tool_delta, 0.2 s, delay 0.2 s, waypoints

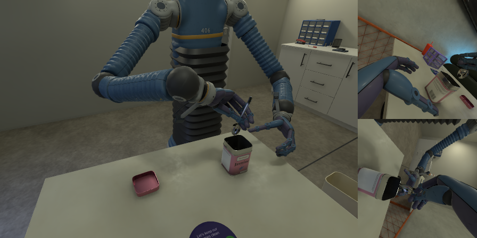R 191 300 461, 70 62 -36, 46 0 89, 0, tips 16 55 142, 25 45 142, 6 34 137, -10 42 137. L 305 413 540, -89 21 -41, -42 0 91, 116, tips 15 24 140, 23 -107 143, 6 -107 142, -10 -108 138. Camera 490, -1 51 86, 100 3 0

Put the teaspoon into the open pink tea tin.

R517500512500500500500t505538482i488470481m499493496r500495498 L500500500500500500501t500500500i500499500m500500500r499500500
